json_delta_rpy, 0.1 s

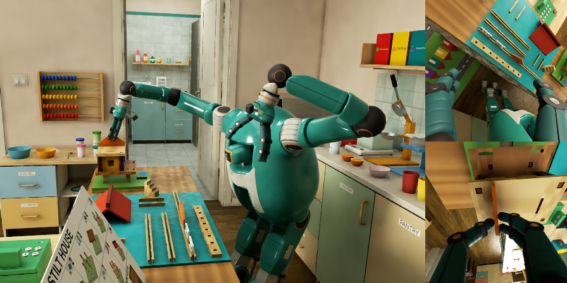R 526 -461 211, 31 -5 -95, 36 93 7, 5, tips 0 -12 145, 12 11 146, -12 11 146. L 366 318 316, 30 -23 -92, 16 -94 29, 126, tips 0 75 145, 12 -73 147, -12 -73 147. Base. Camera 1092 1226 578, -54 -81 -21, -84 55 3

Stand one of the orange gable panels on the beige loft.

{"right": {"position": {"x": -0.5, "y": 0.0, "z": 9.6}, "grip": 0.25, "thumb": {"thumb_x": 0.0, "thumb_y": -5.5, "thumb_z": 0.1}, "index": {"index_x": 0.0, "index_y": 5.4, "index_z": 0.0}, "middle": {"middle_x": 0.0, "middle_y": 5.4, "middle_z": 0.0}}}
